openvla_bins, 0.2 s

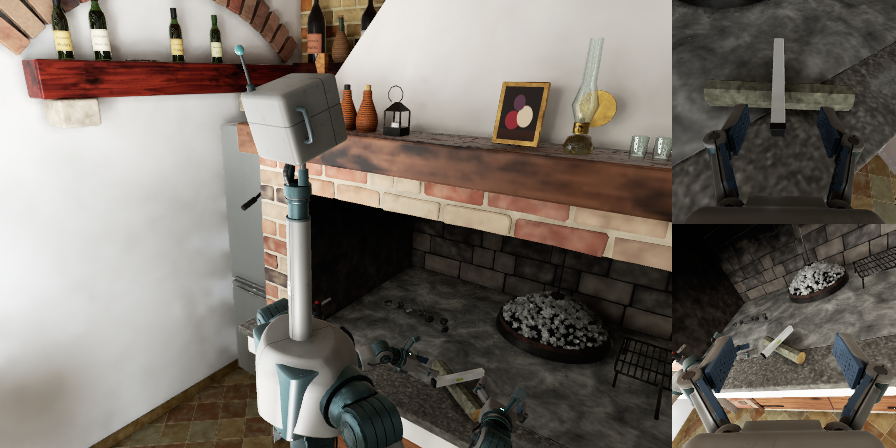R 431 436 1153, 42 -22 88, 83 49 -28, 96. L 349 528 1644, 86 35 37, 27 31 -91, 70. Base. Camera 1177, 0 -95 -32

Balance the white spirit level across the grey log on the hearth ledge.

128 128 128 128 128 128 255 112 111 113 127 128 130 187 128 128 128
